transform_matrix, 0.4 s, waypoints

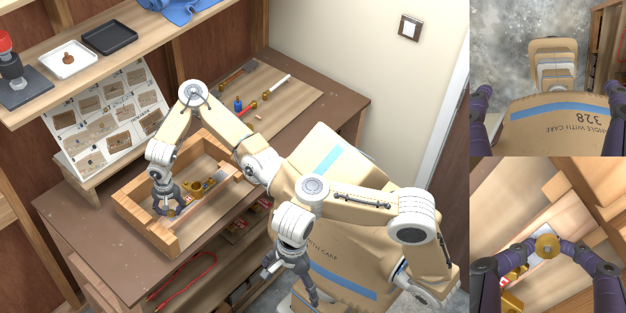R 220 -521 72, 0 0 -100, 76 -65 0, 22, tips 0 -20 146, 0 19 146. L 280 44 395, 0 0 -100, 0 -100 0, 126, tips 0 75 146, 0 -74 147. Base. Camera 739 390 1446, -46 -50 -74, -71 71 -4
right matrix: 0.655 0.756 -0.003 0.220 0.756 -0.655 -0.001 -0.521 -0.003 -0.001 -1.000 0.072; gripper: 0.022; thumb: 0.000 -0.020 0.146; index: 0.000 0.019 0.146
left matrix: 1.000 0.000 -0.002 0.280 0.000 -1.000 0.002 0.044 -0.002 -0.002 -1.000 0.395; gripper: 0.126; thumb: 0.000 0.075 0.146; index: 0.000 -0.074 0.147
base: 0.000 0.000 0.000

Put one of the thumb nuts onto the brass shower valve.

right matrix: 0.688 0.726 -0.002 0.221 0.726 -0.688 -0.002 -0.522 -0.003 0.000 -1.000 0.071; gripper: 0.027; thumb: 0.000 -0.024 0.146; index: 0.000 0.022 0.146
left matrix: 1.000 0.000 -0.001 0.281 0.000 -1.000 0.001 0.044 -0.001 -0.001 -1.000 0.395
